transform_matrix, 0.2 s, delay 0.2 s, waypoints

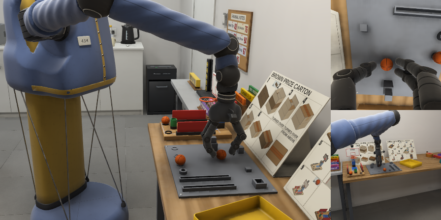R 905 -180 37, 0 0 -100, -79 -61 0, 48, tips 0 -36 176, 15 34 178, -15 35 178. Base. Camera 1294 -1224 534, -49 82 -31, 86 52 2
matrix: 0.614 -0.789 -0.003 0.905 -0.789 -0.614 -0.002 -0.180 -0.001 0.003 -1.000 0.037; gripper: 0.048; thumb: 0.000 -0.036 0.176; index: 0.015 0.034 0.178; middle: -0.015 0.035 0.178
base: 0.000 0.000 0.000

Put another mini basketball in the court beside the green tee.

matrix: 0.613 -0.790 0.000 0.905 -0.790 -0.613 0.007 -0.179 -0.005 -0.004 -1.000 0.026; gripper: 0.047
base: 0.001 0.000 0.000
